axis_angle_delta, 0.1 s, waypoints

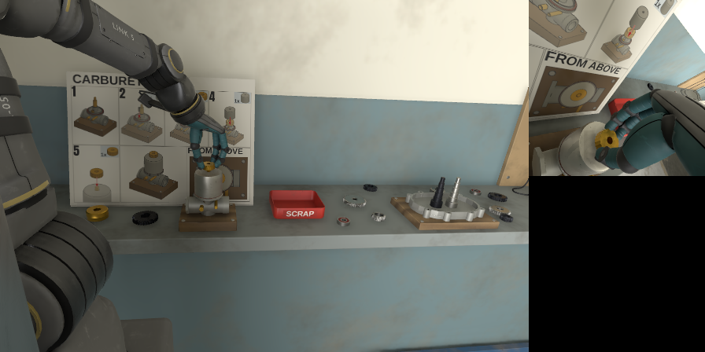R 447 -147 139, 0 0 -100, 59 -80 0, 19, tips 13 23 105, 20 55 106, 5 55 106. Base. Camera -227 -163 376, 92 -14 -36, -13 -99 6

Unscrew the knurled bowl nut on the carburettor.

position: 0.1 0.0 -0.1; rotation: 0.00 0.00 1.00 29.2; gripper: 0.4; thumb: 0.1 1.8 -0.6; index: -0.1 -0.9 -0.2; middle: 0.0 -0.9 -0.4
base: 0.0 0.0 0.0
